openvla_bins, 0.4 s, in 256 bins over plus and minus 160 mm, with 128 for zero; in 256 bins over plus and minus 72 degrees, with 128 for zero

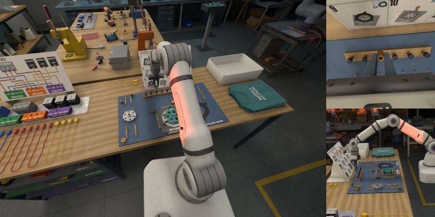R -53 -183 925, -1 61 79, 97 -19 15, 15. Base. Head -6 52. Camera 708, 0 -62 -79

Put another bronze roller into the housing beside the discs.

163 167 82 128 128 126 0 128 128 128 128 128
